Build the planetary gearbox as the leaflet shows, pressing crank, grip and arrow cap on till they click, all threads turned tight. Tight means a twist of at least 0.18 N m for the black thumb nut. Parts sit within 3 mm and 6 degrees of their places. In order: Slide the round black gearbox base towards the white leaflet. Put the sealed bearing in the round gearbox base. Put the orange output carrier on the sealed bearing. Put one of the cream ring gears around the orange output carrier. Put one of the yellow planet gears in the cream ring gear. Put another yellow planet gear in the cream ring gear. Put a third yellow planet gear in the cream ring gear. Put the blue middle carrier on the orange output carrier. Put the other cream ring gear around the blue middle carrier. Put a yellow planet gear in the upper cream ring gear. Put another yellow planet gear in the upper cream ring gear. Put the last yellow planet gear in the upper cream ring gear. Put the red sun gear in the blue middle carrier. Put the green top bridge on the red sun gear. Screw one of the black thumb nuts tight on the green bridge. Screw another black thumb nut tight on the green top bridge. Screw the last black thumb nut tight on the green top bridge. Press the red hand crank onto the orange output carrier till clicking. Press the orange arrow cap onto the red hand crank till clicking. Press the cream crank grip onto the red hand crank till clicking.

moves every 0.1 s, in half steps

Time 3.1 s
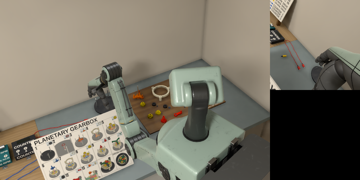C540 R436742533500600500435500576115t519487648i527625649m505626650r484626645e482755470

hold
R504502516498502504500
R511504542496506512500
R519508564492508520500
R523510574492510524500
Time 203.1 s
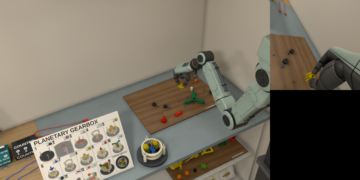C540 R545776597503599514415495553003t520541648i521573649m508553581r487550571e598760508

R449490390497480500500
R449490390497480500500
R449490390497478500500
R451492392496478499500
R451492392496480499500
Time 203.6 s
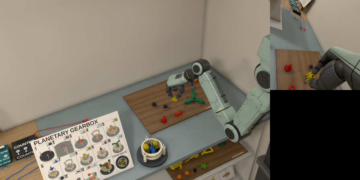C540 R532773567501599513407496535003t520541648i521573649m508553581r487550571e598765493

R449490390497480500500
R449490390497478500500
R449490390497478500500
R449490390497480500500
R451490389497480500500
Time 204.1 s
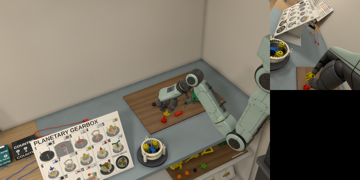C540 R518770536499599513402497517003t520541648i521573649m508553581r487550571e598767483

R451490389497478500500
R449490390497478500500
R451490392499480502500
R451492392499480502500
R453506396497478500500
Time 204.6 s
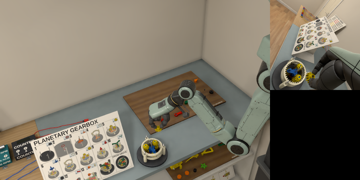C540 R505768506497599512400497498003t520541648i521573649m508553581r487550571e596767477

R457522407497480500500
R470550438497488500500
R483570466
R494572488
R498560496
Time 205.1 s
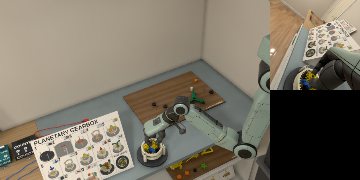C540 R500783494497599511400498491003t520541648i521573649m508553581r487550571e601768472

R500536500
hold
Rt499503499i500496499m500500499
hold
hold
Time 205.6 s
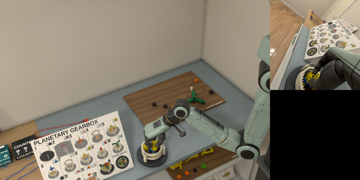C540 R500786494496599510400497491003t519541648i521573649m508553580r487550571e604769471

hold
hold
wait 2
R503500500500502503500
R503502500
R501504498
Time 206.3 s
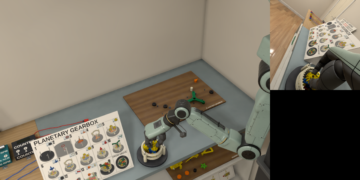C540 R500786494495599511400496491003t519541648i521573649m508553580r487550571e605769471

R501506498
R500510500
R500510500
R500510500
R500512500t501503500
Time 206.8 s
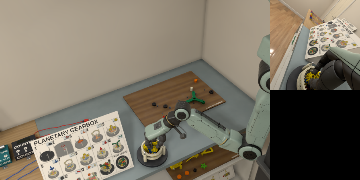C540 R500788494495599511400496491003t519541648i521573649m508553580r487550571e606769470

R500512500
R500510500
R500510500
hold
hold
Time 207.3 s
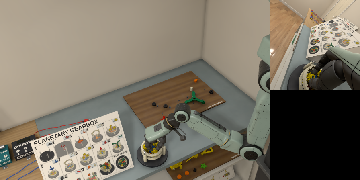C540 R500791494495599511400496491003t519541649i521573649m508553580r487550571e607769470

hold
Rt500502500i500498500
Rt500499500i500501500
hold
Rt500499500
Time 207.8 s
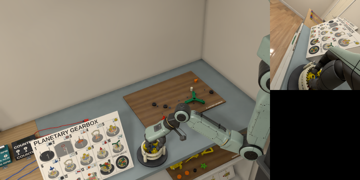C540 R500791494495599511400496491005t519540649i521574649m508553580r487550571e607769470

Rt500499500i500501500
Rt500498500i499502500
Rt500497500i499503500m500500501r500500501
Rt501496500m500499504r500499504
Rm500499506r500499506
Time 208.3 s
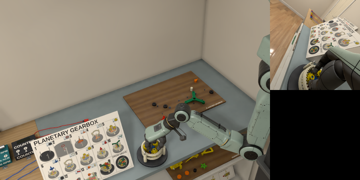C540 R500791494495599511400496491010t519536649i521577649m509552583r487549574e607769470

Rm499500506r500499506
Rt500499500
Rm500500503
Ri500500501m500500502r500500501
hold
R502480501
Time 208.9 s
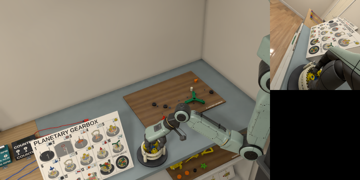C540 R500790494495599511400496491011t519535649i521578651m508552589r487549579e607769470

R502450501m500500501
R506434518t500499500i500501500
R512434543497500500500
R516458569497502500500r500500501
R521492589496504499500
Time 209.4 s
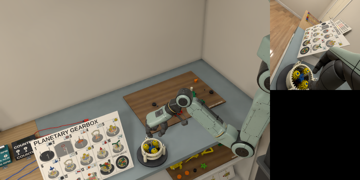C540 R503776505494599509400495492012t519534649i521578651m508552589r487549580e600768474

R525514597493502499500
R527520598494502501500
R526522595497504500500
R525524594497504498500
R525524597496502499500
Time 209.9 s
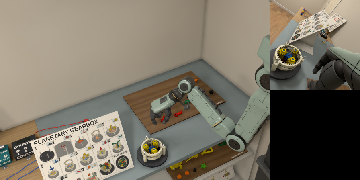C540 R510782532495600503400495495012t519534649i521578651m508552589r487549580e598767482

R525524597497502500500
R525524594497504500500
R525526594496504499500
R521534576
R513542551
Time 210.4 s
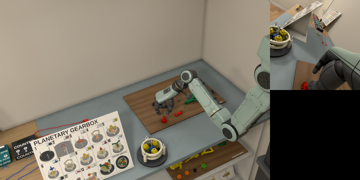C540 R516791556494600499400494497013t519534649i521578651m508552589r487549580e595764494

R506534525
R502516507
hold
R501500498500500500500
R500498500
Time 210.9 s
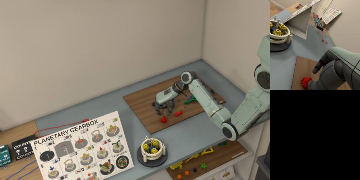C540 R517794558494600500400494497013t519534649i521578651m508552589r487549580e595764495

hold
R498510499
R500526500500502500500
R500534500
R500534500
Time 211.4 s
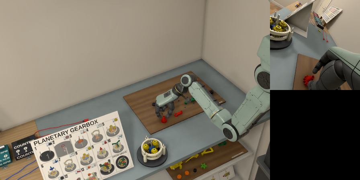C540 R517800558495600499400495498013t519534649i521578651m508552589r487549580e595764494

R500524500
R500510500
hold
Rt500501500i500498500
Rt500504500i500495500
Rt500505500i500493500
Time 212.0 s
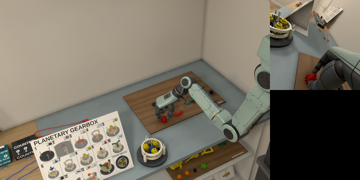C540 R517802558494600500400494498010t519535649i521576651m508552589r487549580e596765493

Rt500505500i501493500
Rt500505500i501493500
Rt500504500i501493500
Rt500502500i500496499
Rt501505498i501494497m500500498r500500498
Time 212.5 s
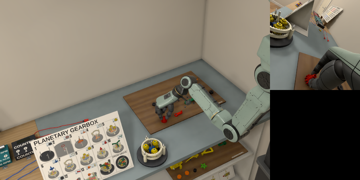C540 R517802558494600500400494498002t519539649i521569651m508552589r487549580e596765493

Rt501507497i501494497m500500496r500500496
Rt501509498i501492498
Rt501509498m500500496r500500496
Rm500500496r500500497
Rt501508498m500500496r500500497
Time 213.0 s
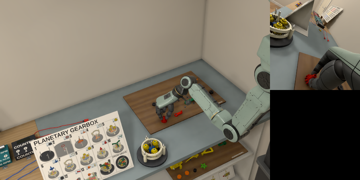C540 R517802558494600500400494498001t519540649i521568651m508552584r487549574e596765493

Rm500500496r500500497
R500480497
R498450490m500501497r500501497
R490432471500502500500
R481430447500506500500
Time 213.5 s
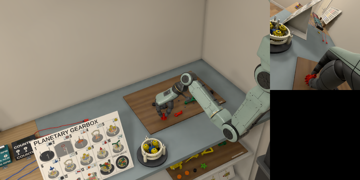C540 R516793555494600500400494499002t519540649i521568651m508553578r487550570e595764493

R473442425500508500500r500501499
R469458414500508500500
R466468408499508502500
R465470406497508500500
R467470407497508500500
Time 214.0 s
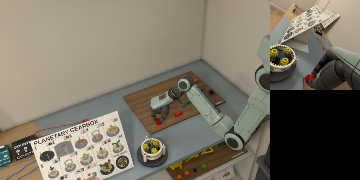C540 R507780531494600501400494507002t519540649i521568651m508553578r487550569e596767483

R467470407499508502500
R465470406499510502500
R465472406499510502500
R471486418499508502500
R479506437
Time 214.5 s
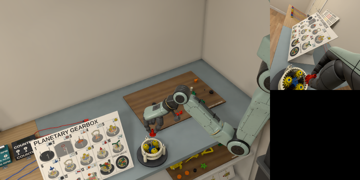C540 R498773506494600501402494516002t519540649i521568651m508553578r487550569e596767476

R487512462
R494506485
R498502499
hold
hold
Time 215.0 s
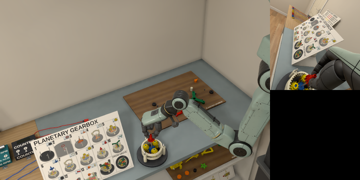C540 R496775501493600501402493516002t519540649i521568651m508553578r487550569e597768474

R502502501497502500500
R503504505497506500500
R503506505497506500500
R500504503
R500506500
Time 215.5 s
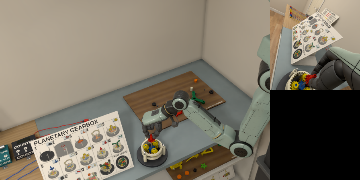C540 R497776501493600499402494520002t519540649i521568651m508553578r487550569e598768474

R500508500
R500510500
R500510500
R500510500
hold
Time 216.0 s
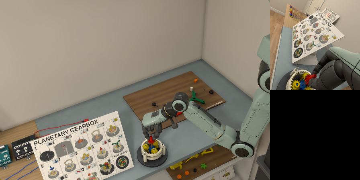C540 R497779501493600499402493520002t519540649i521568651m508553578r487550569e599768474

hold
R500520500
R500538500
R500536500
R500524500
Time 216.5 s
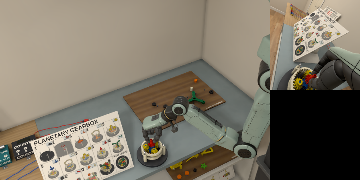C540 R497785501493600499402494520002t519540649i521568651m508553578r487550569e602768472

R502520501
R502516501
R500510500
hold
hold
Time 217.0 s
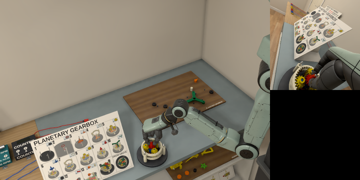C540 R497788502493600499402494520002t519540649i521568651m508553578r487550569e604769472

Rt502508498
hold
hold
hold
hold
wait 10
